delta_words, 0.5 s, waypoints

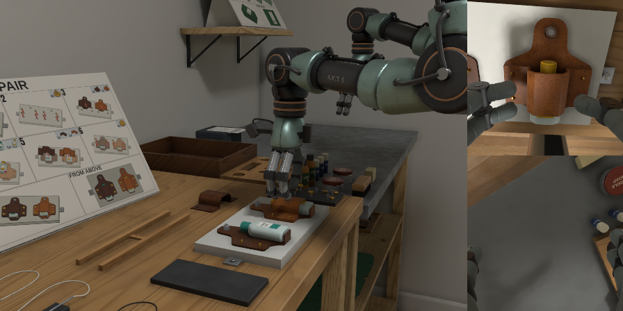R 352 173 1356, 0 100 0, -78 0 -63, 126, tips 0 -75 146, 12 74 147, -12 74 147. L 100 273 874, 0 100 0, 43 0 90, 53, tips 0 36 132, 12 -34 133, -12 -34 133. Base. Camera 326, 0 22 97, 100 0 0

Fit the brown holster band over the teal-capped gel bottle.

R right 0 L left 64 up 20 away 47 cw 2 tipright 1 close 2t500498500i500500500m500501500 B500500500
